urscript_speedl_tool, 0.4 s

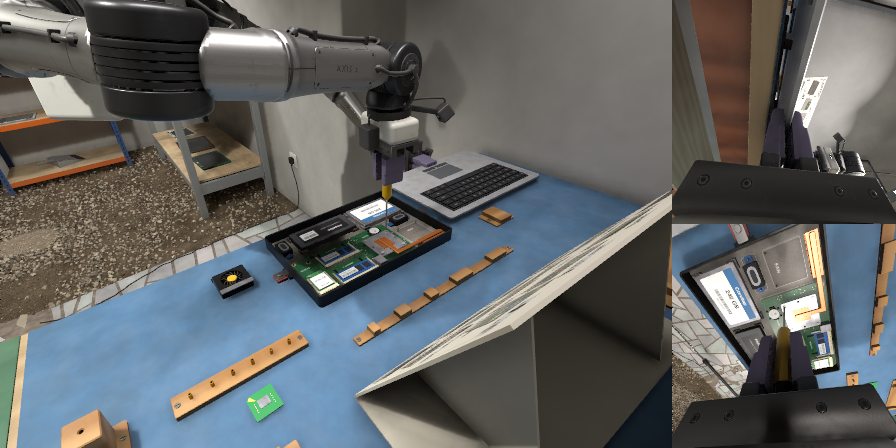R 74 269 575, 0 100 0, 44 0 -90, 16. L 219 394 876, 55 0 -83, 0 -100 0, 5. Base. Camera 406, -4 54 84, 100 7 0

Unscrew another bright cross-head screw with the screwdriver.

speedl(in_tool([-0.001, -0.003, 0.000, 0.00, 0.02, -1.16]), a=5) # right
rq_move(255) # right
speedl(in_tool([0.000, 0.000, 0.000, 0.00, 0.00, 0.00]), a=5) # left
rq_move(255) # left
set_base([0.000, 0.000, 0.000])
